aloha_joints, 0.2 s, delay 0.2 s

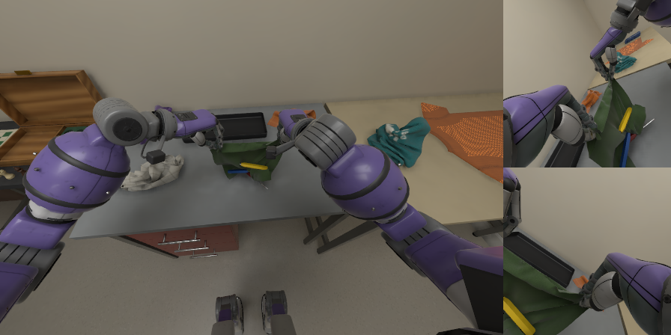R joints 45 31 -34 134 3 -90 45, 483 -124 993, 33 0 -95, 95 0 33, 0, tips 14 39 125, 22 49 125, 4 50 125, -13 47 122. L joints 52 39 -31 119 62 -63 -8, 478 63 993, 18 -26 -95, -55 78 -31, 0, tips 15 -39 125, 25 -49 125, 8 -50 125, -10 -43 56. Torso joints 465. Base. Head -5 55. Camera 142 -6 1342, 57 -5 -82, -9 -100 0
[0.909, 0.688, -0.532, 2.075, 1.089, -1.091, -0.139, 0.00, 0.015, -0.039, 0.125, 0.025, -0.049, 0.125, 0.008, -0.050, 0.125, -0.010, -0.043, 0.056, 0.782, 0.546, -0.595, 2.347, 0.051, -1.577, 0.780, 0.00, 0.014, 0.039, 0.125, 0.022, 0.049, 0.125, 0.004, 0.050, 0.125, -0.013, 0.047, 0.122, 0.465, 0.000, 0.000, 0.000, -0.086, 0.958]

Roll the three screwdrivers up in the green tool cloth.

[0.951, 0.645, -0.590, 1.918, 1.143, -1.086, -0.285, 0.00, 0.018, -0.068, 0.111, 0.019, -0.036, 0.119, 0.004, -0.037, 0.117, -0.010, -0.042, 0.056, 0.797, 0.535, -0.607, 2.211, 0.100, -1.508, 0.779, 0.00, 0.019, 0.071, 0.111, 0.019, 0.032, 0.117, 0.005, 0.042, 0.121, -0.013, 0.047, 0.122, 0.465, 0.000, 0.000, 0.000, -0.086, 0.958]
